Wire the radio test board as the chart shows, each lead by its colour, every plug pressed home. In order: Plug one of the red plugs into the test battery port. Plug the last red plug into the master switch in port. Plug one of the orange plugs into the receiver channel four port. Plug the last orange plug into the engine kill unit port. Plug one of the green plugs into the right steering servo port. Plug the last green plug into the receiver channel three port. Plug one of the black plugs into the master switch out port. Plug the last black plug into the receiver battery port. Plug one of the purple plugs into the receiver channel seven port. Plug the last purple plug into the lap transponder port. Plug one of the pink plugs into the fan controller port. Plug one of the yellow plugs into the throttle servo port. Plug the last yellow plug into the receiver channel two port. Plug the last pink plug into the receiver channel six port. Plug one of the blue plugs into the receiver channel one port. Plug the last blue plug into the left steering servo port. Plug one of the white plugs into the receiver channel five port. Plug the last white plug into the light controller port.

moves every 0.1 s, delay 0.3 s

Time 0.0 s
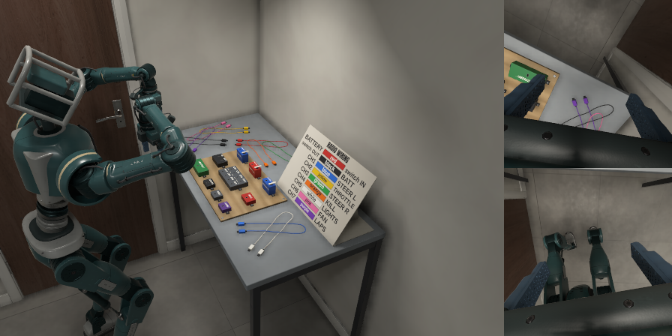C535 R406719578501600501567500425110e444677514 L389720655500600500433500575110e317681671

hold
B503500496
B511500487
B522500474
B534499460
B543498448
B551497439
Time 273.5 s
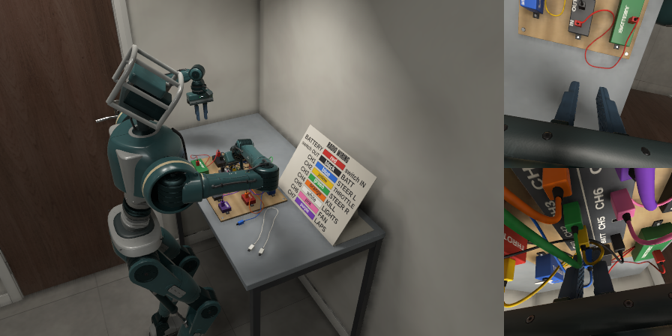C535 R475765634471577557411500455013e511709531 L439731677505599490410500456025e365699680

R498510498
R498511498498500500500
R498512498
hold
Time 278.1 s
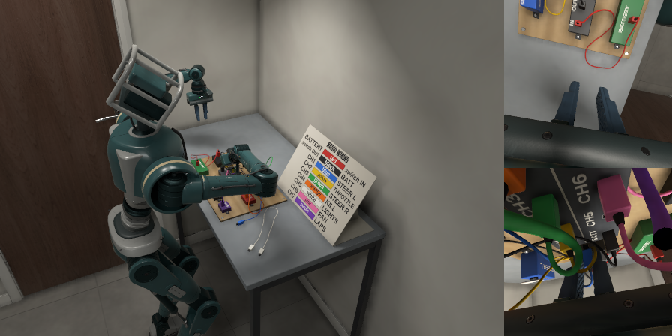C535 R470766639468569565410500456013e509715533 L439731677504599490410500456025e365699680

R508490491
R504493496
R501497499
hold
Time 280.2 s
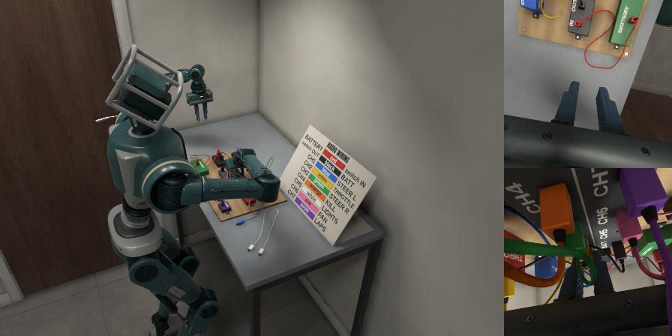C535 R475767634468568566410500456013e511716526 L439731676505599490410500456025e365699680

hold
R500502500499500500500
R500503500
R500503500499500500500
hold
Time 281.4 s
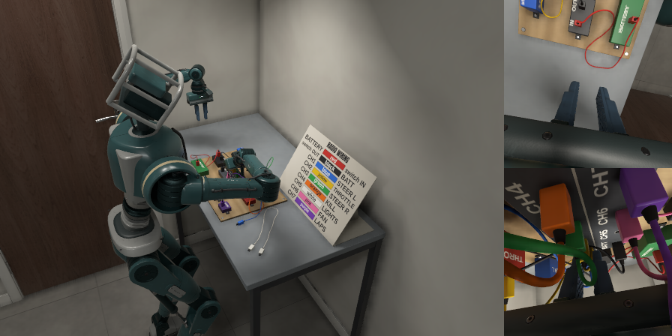C535 R475768634468568565410500456013e511715526 L439731677505599490410500456025e365699680

R501500499 L504487492499508500500
R503498494 L507475484498517499500
R505494488 L509467478497525499500
R510482479 L511462473496531498500
R513469474499500500500 L513462472496534498500e531486504
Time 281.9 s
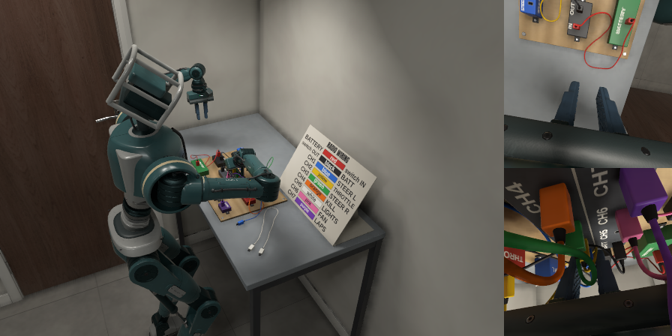C535 R475768633468569565410500456025e511715525 L440728674504599489407499463025e368698681

R510454479496500499500 L513462471496535498500e528474501
R506447486494500498500 L513464470495534497500e526469498
R508451478493499497500 L513465468494534497500e527471496
R513462464492499496500 L515468465494534497500e529471494
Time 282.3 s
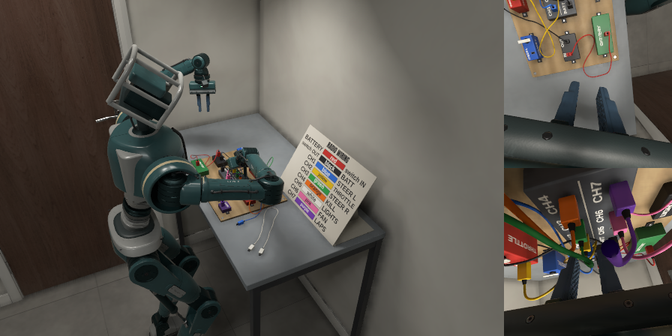C535 R480758624468569565410500456025e515707516 L445711663500599483400502509025e381692683

R518476451492500496500 L517472460494534496500e529470491
R520486445492500496500 L518476457493535495500e532476490
R520494444491500496500 L519483457492534495500e536484489
R521496444491500496500 L520488456492534495500
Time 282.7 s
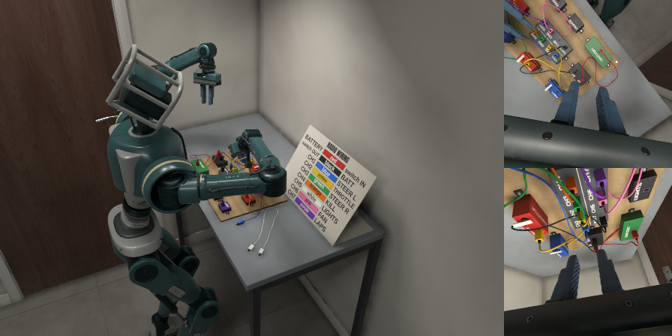C535 R485738610473578556410500456025e516695505 L452695646494597476422511562025e393679681

R521498444491500497500 L520493454492534495500
R522499442491499497500 L520496452491534494500
R522501442491499496500 L520499452491534494500
R521501443491500496500e483497459 L520500453490533493500
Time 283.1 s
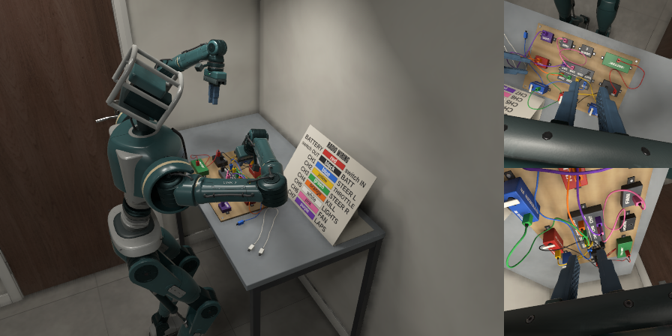C535 R493736589477585548410500456025e514691485 L460690630488595471457522588025e410673675

R521501443491500496500e481498461 L520503453490533493500
R521500443491500496500e479500462 L520507453489533493500
R521501443491500496500e478503465 L519513454489533493500
R522500443491499496500e477503467 L519519456488533492500
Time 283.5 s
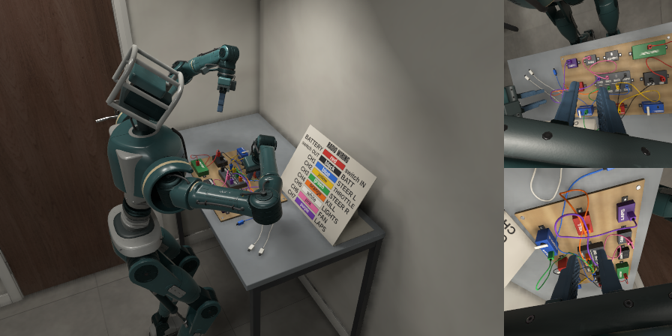C535 R503735561483592535410500456025e507691467 L470689607480592466513537592025e428674667

R522499443491499496500 L517526460488532492500
R522498443491500496500 L515532463488532492500e527525477
R522498442491500496500 L514537467487532492500e523529479
R522496443491500496500 L513540470486532492500e520532480
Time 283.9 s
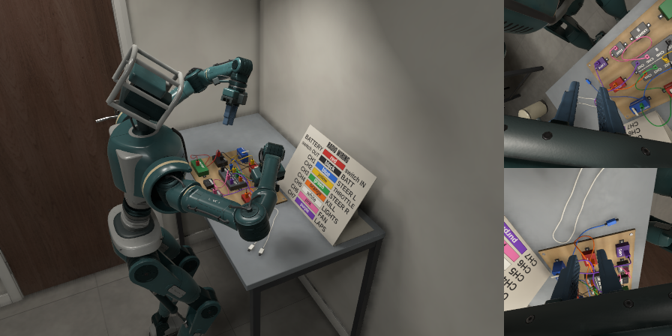C535 R511735540488596525410500455025e497692453 L477695590473589463553546571025e444681656

R521495446492500496500 L511543473485531491500
R519495451492500496500 L510545474485531491500
R514497464494500498500 L510546476485531491500
R509498477497500499500 L509547478485531491500
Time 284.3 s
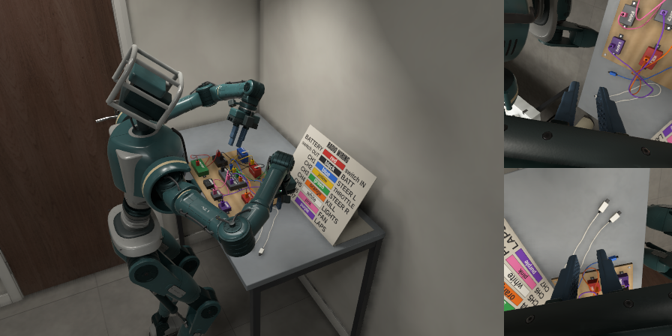C535 R520733516493599514410500456025e487695443 L483712576465585461583548529025e454695646

R505499489 L508547480484531491500
L508547480483531490500e506528477
R501500500499500500500 L507548480483530490500e504526477
L506548482483529491500e503525475
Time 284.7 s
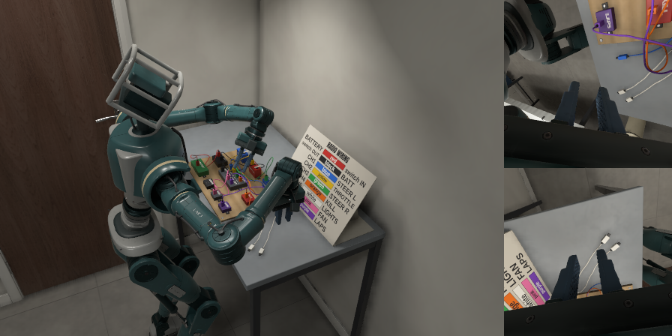C535 R525732502496600508410500456025e483696440 L488734566456581460589535472025e458710636

L505547483484527492500e500524475
L504544485485523492500e499521478
L502534490489516494500
L500521495494508497500
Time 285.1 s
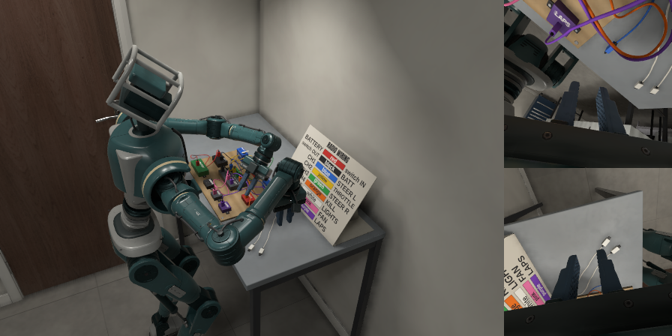C535 R526732502496600507410500456025e484696441 L490752559450577461574515435025e460720625

L499510498498503498500
hold
hold
hold
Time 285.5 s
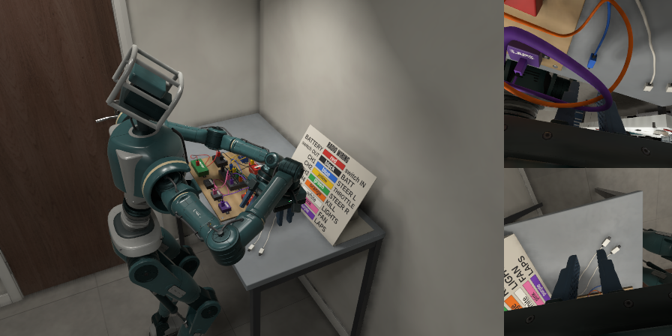C535 R526732502496600507410499456025e484696441 L491765555447575461560500420025e459726621

L497506498500501500496
L494513496501501499500
L492520494501502499500
L494524496501502499500
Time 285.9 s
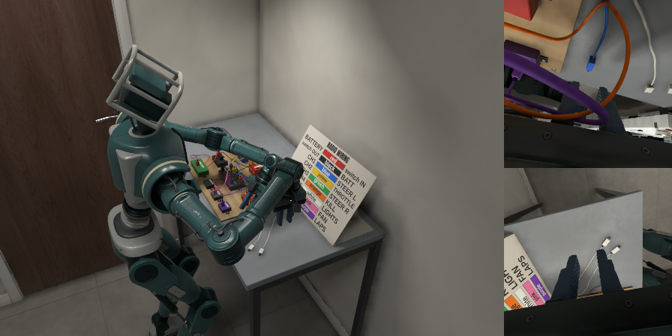C535 R526732502496600507410499456025e484696441 L491765555448576461560500420025e459726621

L496522497
L498516499
L500509500
L500506500
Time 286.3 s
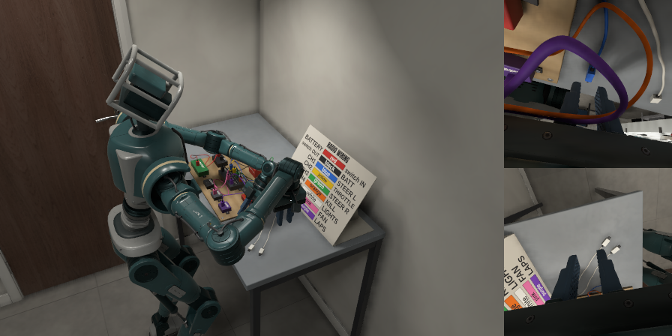C535 R526732502496600507410499456025e484696441 L488774553448577464557500418021e458730619

hold
hold
L500500500500500500479
hold
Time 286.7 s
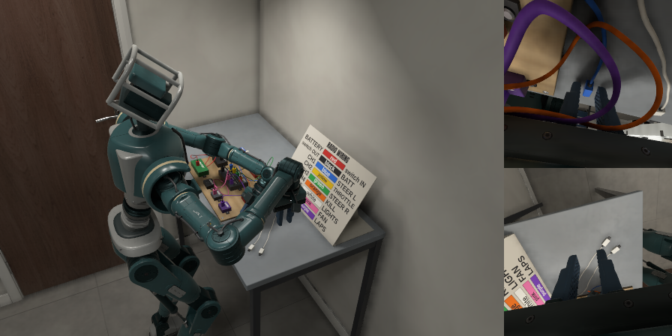C535 R526732502496600507410499456025e484696441 L488778553448577464557500418021e457731619

hold
hold
hold
hold
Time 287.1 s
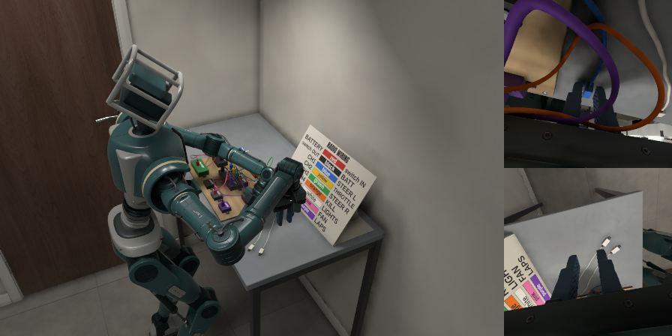C535 R526732502496600507410499456025e484696441 L488778552448577464557500418009e457731619

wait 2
L502493501500500499500
L505483502501499498500
L512470504503498495500e507480506
L520459505504497492500e510470506
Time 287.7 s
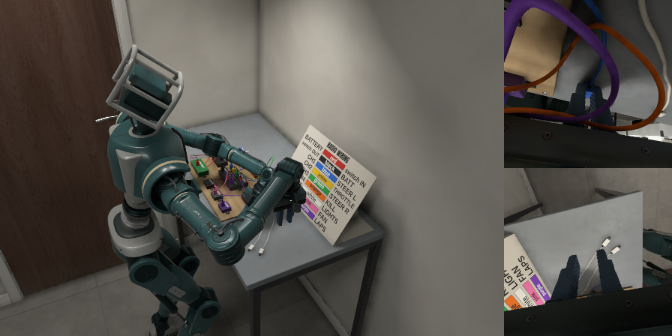C535 R526732502496600507410499456025e484696441 L488776553449578464557500418009e457731619

L528452507506496488500
L533452510508496486500
L536452515508496484500
L535455522508496484500
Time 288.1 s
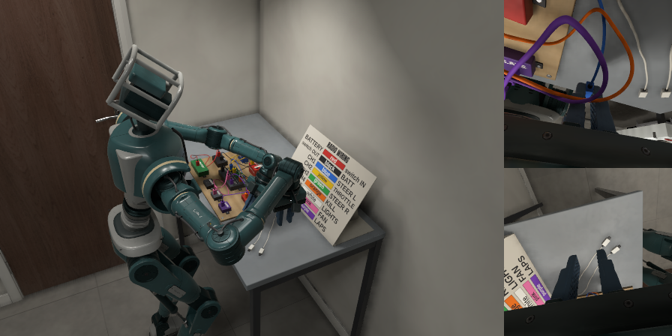C535 R526732502496600507410499456025e484696441 L498759556462587468561498421009e461720621

L526459534509496484500
L514463544509496484500e494469534
L501468551509497483500e486476547
L491472555510498484500e479482552
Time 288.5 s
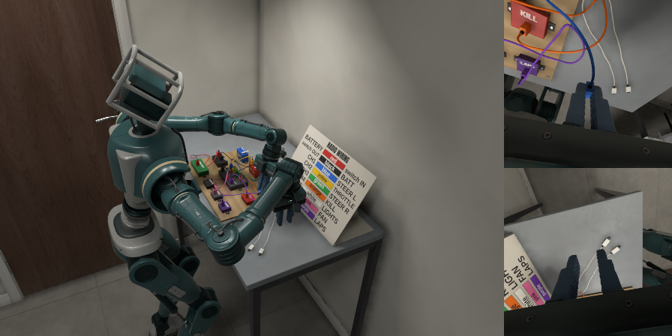C535 R526732502496600507410499456025e484696441 L510740567485596478565493424009e463704624

L484476554510499485500e474485551
L480478553510499485500
L476480554511500485500
L474482554511501485500
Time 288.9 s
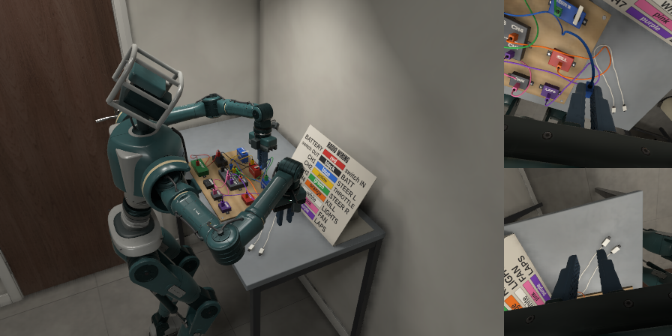C535 R526732502496600507410499456025e484696441 L507729587507599490565488425009e454695645

L473491554511501486500
L473499555511501486500
L476511554512502487500
L480522552512503487500
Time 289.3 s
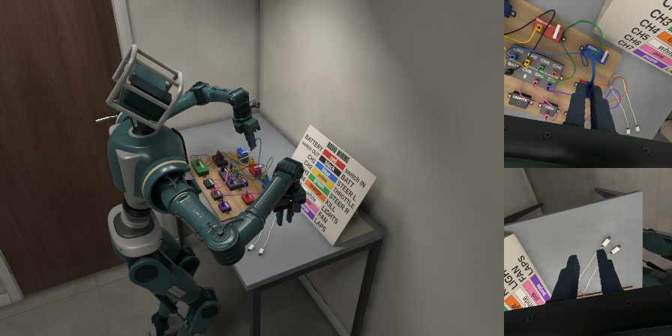C535 R526732502496600507410500456025e484696441 L496722610529595506562486423009e438692665

L485531551512503487500
L489534550512504487500
L491532552512504488500
L492528554513505488500
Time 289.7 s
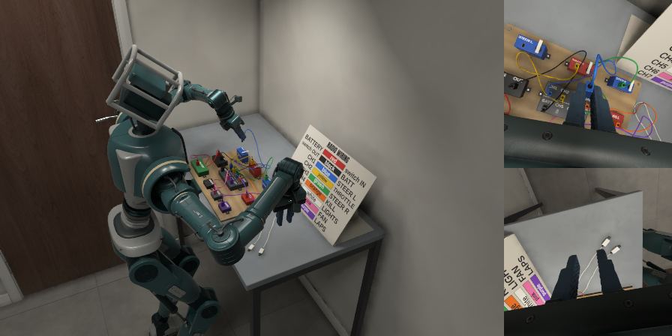C535 R526732502496600507410499456025e484696441 L487730633548585521556488418009e415699679

L492527554513505489500
L492529550512505490500
L497532538508504492500
L502534525505502495500
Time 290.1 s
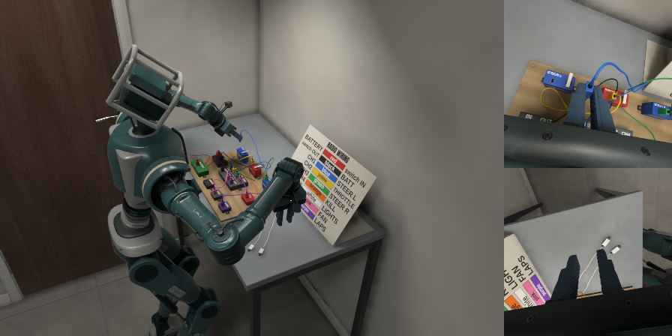C535 R526732502496600507410499456025e484696441 L483743655564570532549495413009e388706683

R500501500 L503528513
L503517505
L501507501500500500500
hold
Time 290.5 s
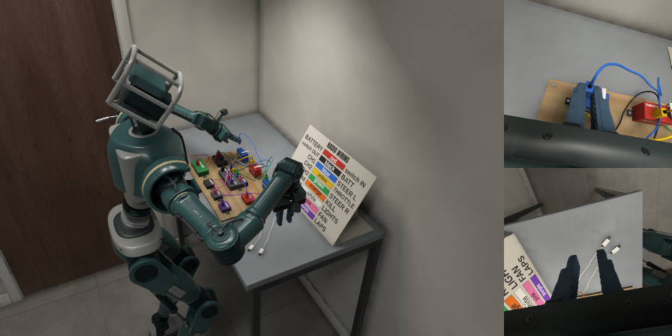C535 R526732502496600507410499456025e484696441 L482756667570562535545500411009e378709683

L500500500
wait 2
L500504498
L500508496
L500509497
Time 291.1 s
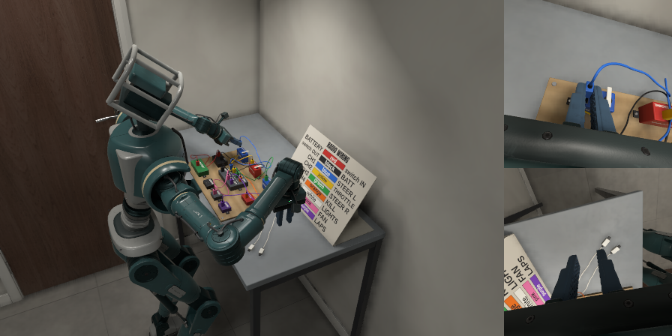C535 R526732502496600507410499456025e484696441 L483758668570562535545500411009e379710683

L500507499
L499507500
L499507500
L500508499
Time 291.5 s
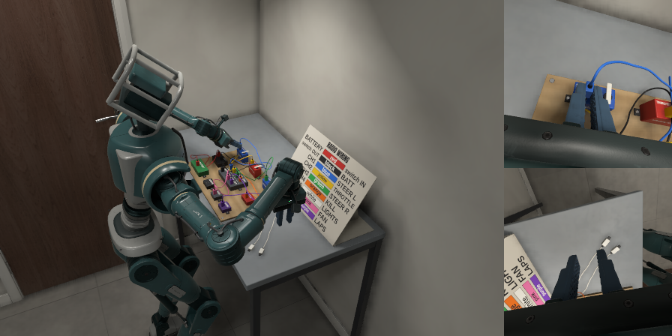C535 R526732502496600507410499456025e484696441 L483761667570562535545500411009e380712682

L500510500500500501500
L500511500
L500511500
R501500501 L500510500
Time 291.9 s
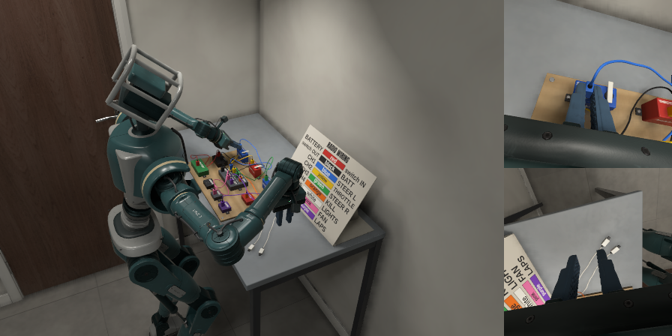C535 R525732502496600507410500456025e484696441 L482762667571560536545500411009e380712682

L500508500
L500509500
L500510500
L500511500
